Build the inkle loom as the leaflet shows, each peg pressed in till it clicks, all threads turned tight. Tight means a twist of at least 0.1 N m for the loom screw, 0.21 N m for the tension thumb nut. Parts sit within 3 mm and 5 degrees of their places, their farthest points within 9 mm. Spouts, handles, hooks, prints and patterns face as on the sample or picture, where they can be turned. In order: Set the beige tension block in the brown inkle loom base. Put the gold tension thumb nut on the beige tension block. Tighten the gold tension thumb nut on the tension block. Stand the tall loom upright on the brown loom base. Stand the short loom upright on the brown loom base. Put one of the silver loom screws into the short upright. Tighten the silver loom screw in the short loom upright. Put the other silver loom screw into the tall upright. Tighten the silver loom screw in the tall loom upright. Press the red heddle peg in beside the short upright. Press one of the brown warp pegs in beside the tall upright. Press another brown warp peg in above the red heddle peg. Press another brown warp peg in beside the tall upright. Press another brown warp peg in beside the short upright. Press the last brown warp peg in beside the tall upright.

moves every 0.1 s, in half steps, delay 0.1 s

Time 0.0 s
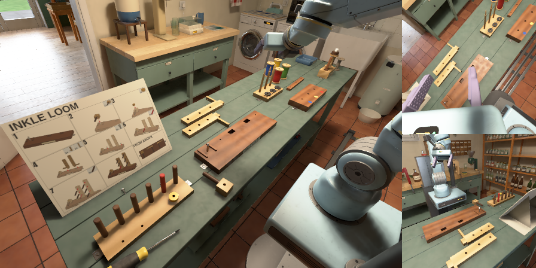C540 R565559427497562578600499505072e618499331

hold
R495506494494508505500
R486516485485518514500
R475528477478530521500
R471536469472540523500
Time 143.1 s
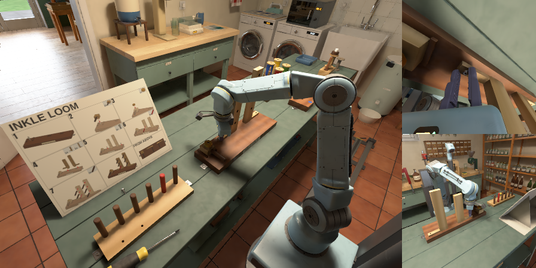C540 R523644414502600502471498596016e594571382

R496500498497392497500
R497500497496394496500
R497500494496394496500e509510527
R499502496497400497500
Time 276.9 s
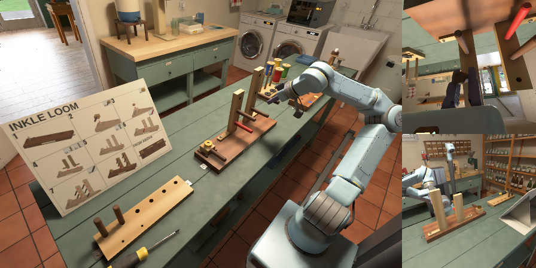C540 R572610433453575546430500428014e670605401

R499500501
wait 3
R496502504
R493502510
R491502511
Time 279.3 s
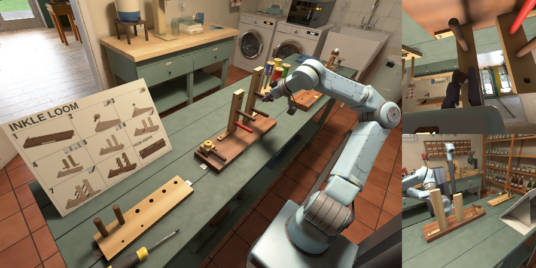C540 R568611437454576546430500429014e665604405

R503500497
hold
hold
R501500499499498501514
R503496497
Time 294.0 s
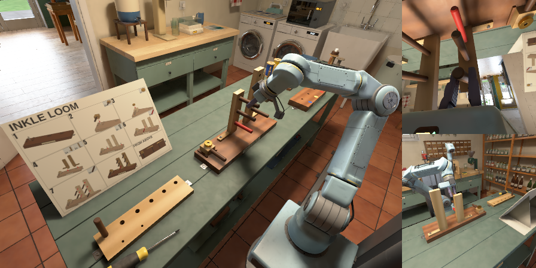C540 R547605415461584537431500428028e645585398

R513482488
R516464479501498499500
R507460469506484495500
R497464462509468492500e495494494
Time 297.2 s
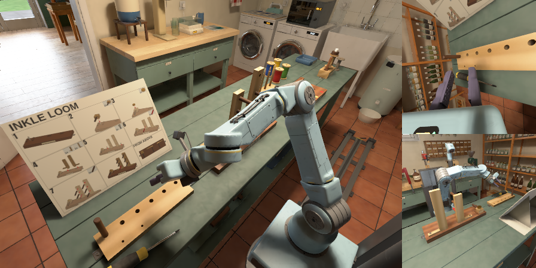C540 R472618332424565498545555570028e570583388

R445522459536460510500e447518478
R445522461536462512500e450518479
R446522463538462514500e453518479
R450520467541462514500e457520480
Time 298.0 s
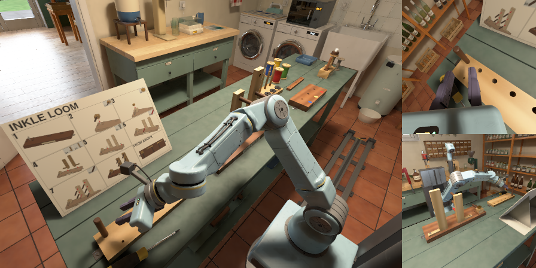C540 R449628318417554489491506599028e551591378

R466518488511490506500
R477514496
R487508498
R492506500
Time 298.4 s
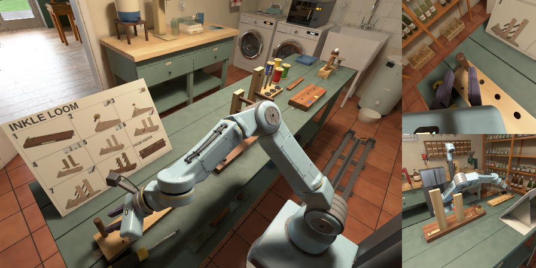C540 R444631316416553488486501599028e546594376

R496502498
R496502498
hold
R500500500
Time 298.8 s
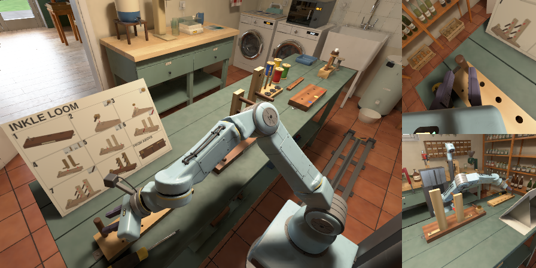C540 R443632316416553488486501599028e545595376

hold
hold
R489508497501498499500
R479514495e477520496
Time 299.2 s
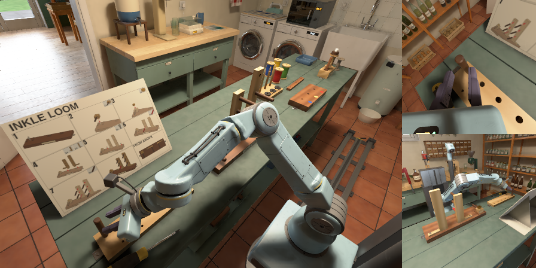C540 R442632316416553488486501599028e545595376

R473518495
R475516496
R478514494
R485510492
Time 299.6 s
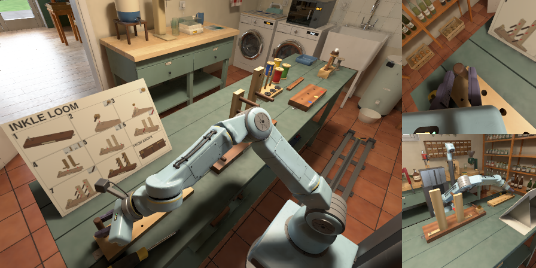C540 R436636315416553488486501599028e540599374

R492506494
hold
hold
R500500500500500500471
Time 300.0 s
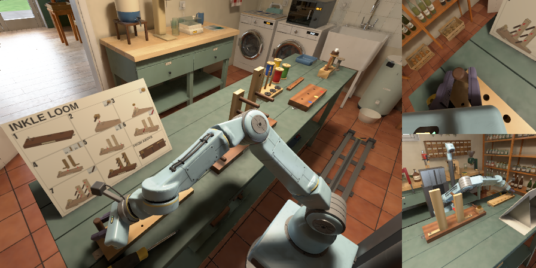C540 R435636314416553487486501599028e539600373

hold
hold
hold
hold
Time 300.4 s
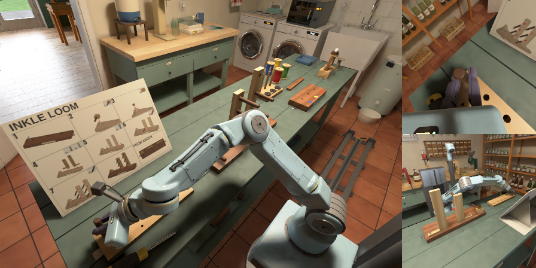C540 R435636314416553487486501599015e539600373

hold
hold
hold
R500480500
R501460501499502499500
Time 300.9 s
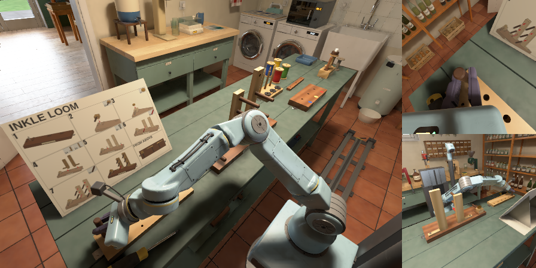C540 R435636314416553487486501599014e539599373

R514448509487510495500e518480502
R526448519476520492500e525478512
R537454528466530488500e532474517
R543466528462536486500e536474518
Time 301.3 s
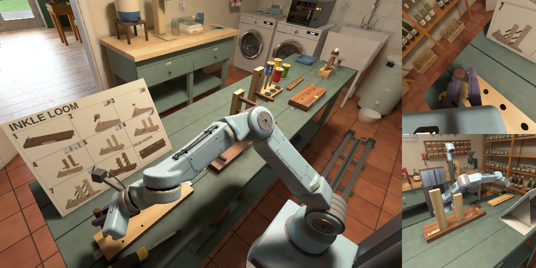C540 R439625317417555489496513599014e544595375

R548472534459538486500
R554474537461538487500
R559476543461538487500
R566476547461540487500e560472532
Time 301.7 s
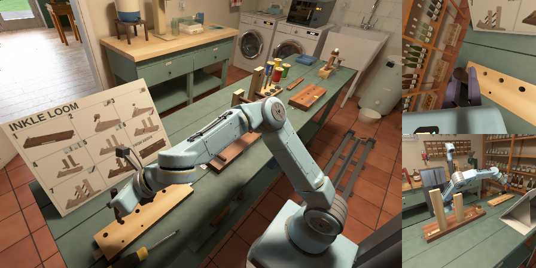C540 R450619324421561494526541587014e555588380

R572476553462542489500e565472532
R578476553464542490500e573472531
R580476556464542490500e580474532
R584478561464544490500e585476532
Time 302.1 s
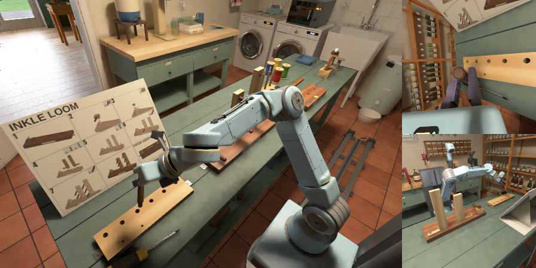C540 R467614335425566500552560560014e570582387

R587478564465544492500e588480533
R590478564466544493500e591484533
R594478568466546493500e595490534
R595478570466546493500e597498533
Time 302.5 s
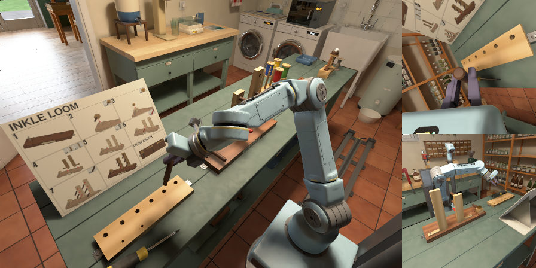C540 R486609349429571505570568522014e590579395

R593480569468546495500e594504530
R594480571469546496500
R595480572469546496500
R595480572470546498500
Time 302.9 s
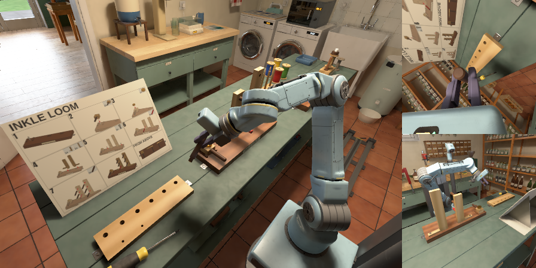C540 R507605364434575511572566481014e611580400

R594480571472548499500
R594482574472548499500e590522514
R594482574470548500500e587526511
R591482574472550502500e588524503
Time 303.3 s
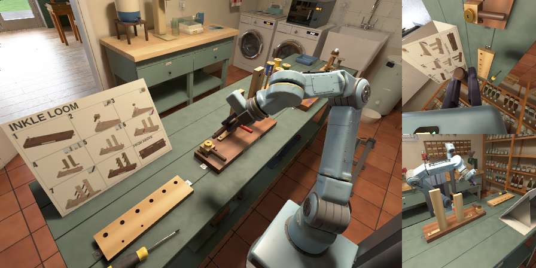C540 R527601379439578516559558443014e631585403

R591482574474550502500
R585484573474550502500
R584482572474552505500
R578484569476552503500
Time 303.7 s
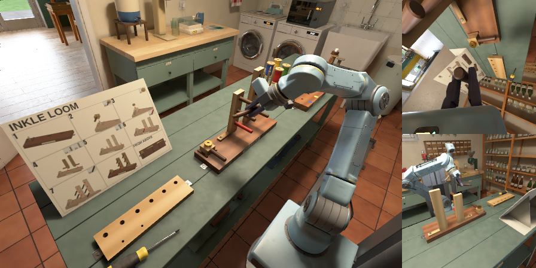C540 R547597394445580522530544415014e649589400

R574486567477550505500
R570486566479552506500e549510476
R562486563480552508500
R556488560478554509500
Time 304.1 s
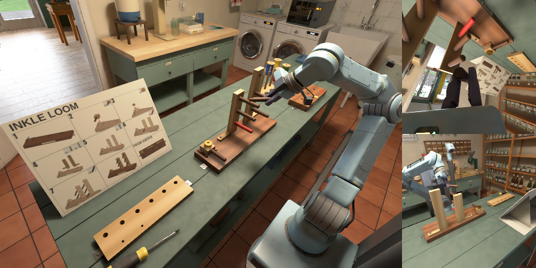C540 R562594408450582528493528404014e660591395

R552490558480554511500
R544490555481552509500
R534490551481552509500
R527492549483552511500
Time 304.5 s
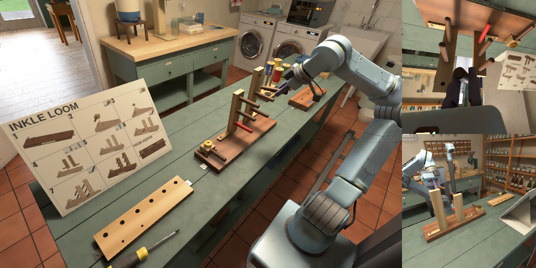C540 R573592420456584533455512412014e664589389

R514494547488542511500
R503496544491532508500e487494504
R492496532496518504500e481494509
R487498521e483494511
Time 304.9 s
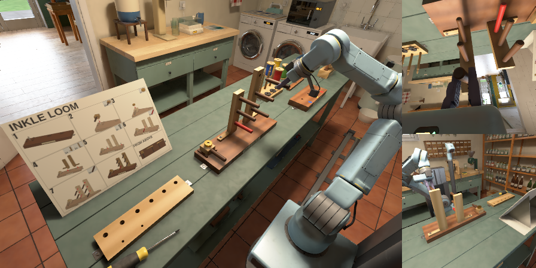C540 R575591430461584537431500428014e662588388

R488500511
R491500508
R496500504
R497500503
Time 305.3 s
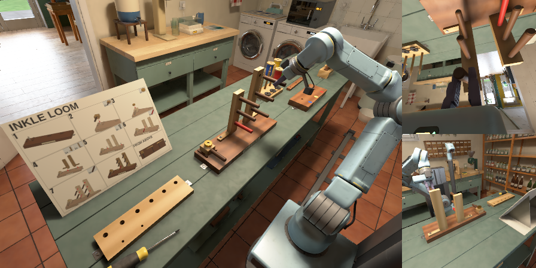C540 R573590432461584538430500429014e660587390

hold
hold
hold
R494500505
R490500510500502500500
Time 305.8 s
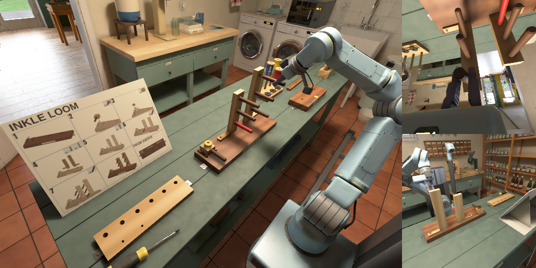C540 R573590433461584538430500428014e659587390

R488500511
R490500507
R493500507
R494500505
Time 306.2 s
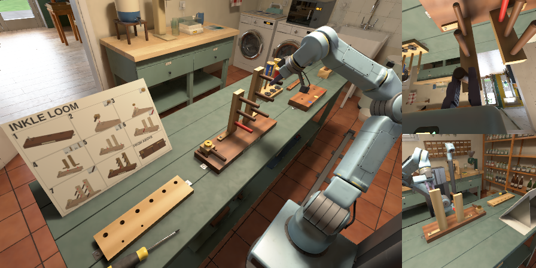C540 R571590435461584538429500429014e657586391

R496500504
R497500503
hold
hold
R494500505
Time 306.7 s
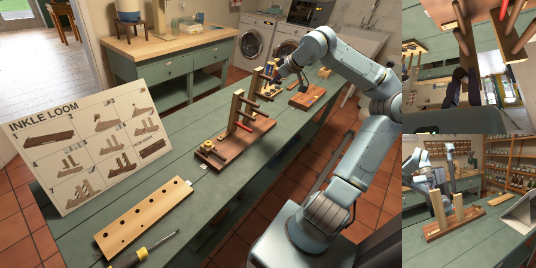C540 R570590435461584538429500429014e657586391

R490500510
R488500511
R490500510
R488502511
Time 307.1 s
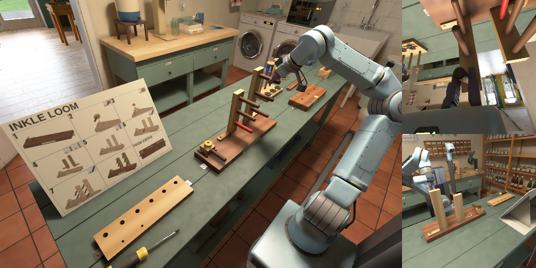C540 R569590436462584538429500429014e655586392

R487502512
R488502511
R490502510
hold
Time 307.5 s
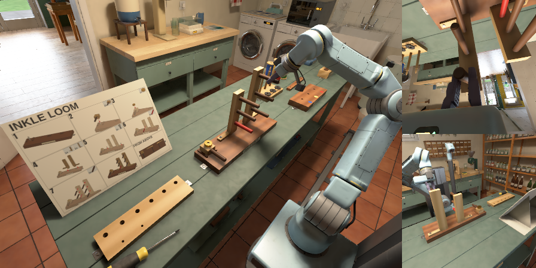C540 R568590437462584538429500429014e654585392

R490504510
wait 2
R496502504
R500500500
R500500497
R500498497
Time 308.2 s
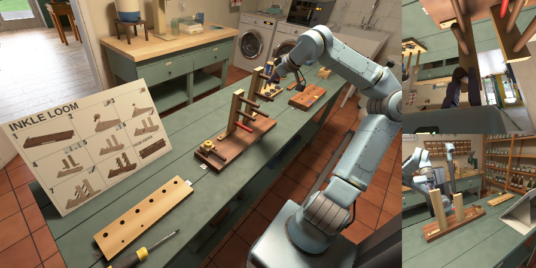C540 R568590437462584538429500429014e655586392

hold
hold
R497498500
R494498503500500500513
R496500501
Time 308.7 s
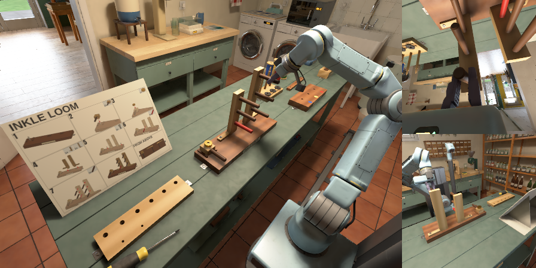C540 R568590437462584538429500429016e654585392

R501498499
R512480489
R518460478e503490480
R528448466
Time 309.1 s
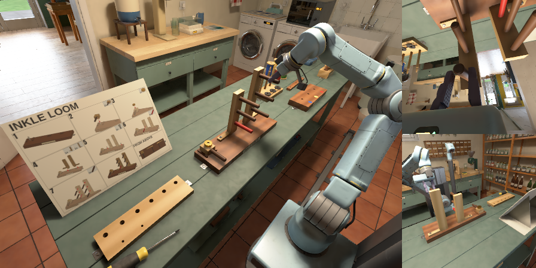C540 R570586434462584538429500429027e655584389

R538444459500500500540
R548442452500500500540
R553448451500500500540
R548458458500500500537
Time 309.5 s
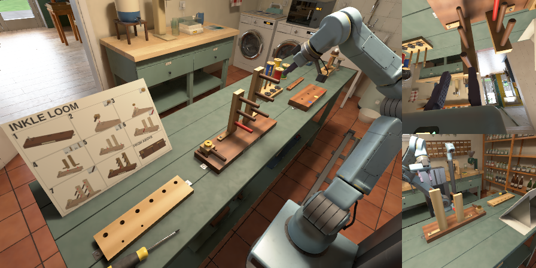C540 R580574424461584539429500429047e659580379

R533472471
R518486484
hold
hold
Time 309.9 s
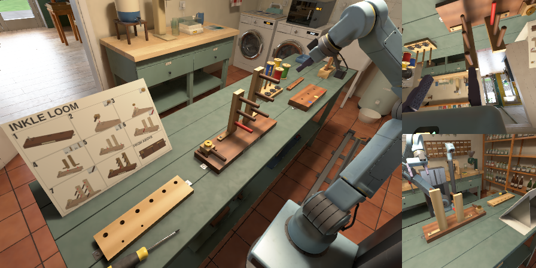C540 R585570420462584539429500429072e661580374

hold
hold
hold
hold
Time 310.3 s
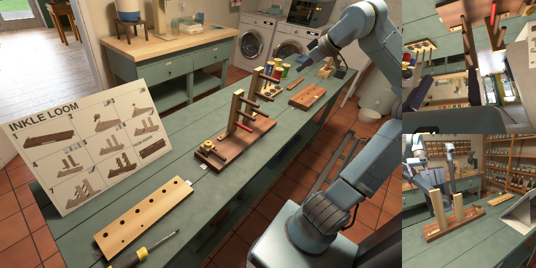C540 R585570420462584539429500429072e661580375

hold
hold
hold
hold
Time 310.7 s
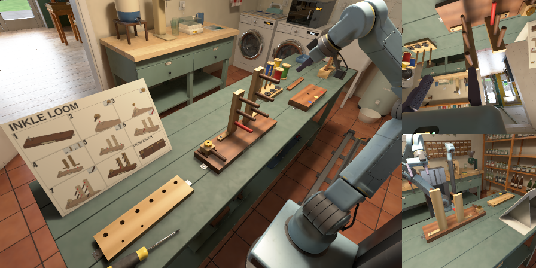C540 R585570420462584539429500429072e661580375

done
